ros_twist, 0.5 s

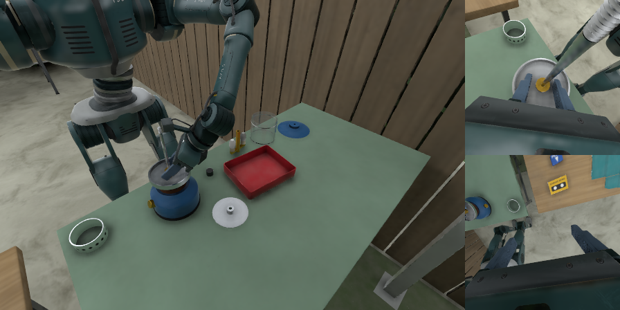R 323 -446 454, 0 0 -100, 0 -100 0, 110. L 409 -18 143, -44 -50 -74, -75 67 0, 42. Base. Camera 857 -179 570, -58 50 -65, 65 76 0

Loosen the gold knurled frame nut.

right_twist: {linear: {x: 0.000, y: 0.000, z: 0.000}, angular: {x: 0.00, y: 0.00, z: 0.00}}
right_gripper: {position: 0.110}
left_twist: {linear: {x: 0.000, y: 0.001, z: -0.002}, angular: {x: 0.00, y: -0.01, z: -0.06}}
left_gripper: {position: 0.019}
cmd_vel: {linear: {x: 0.000, y: 0.000}, angular: {z: 0.000}}
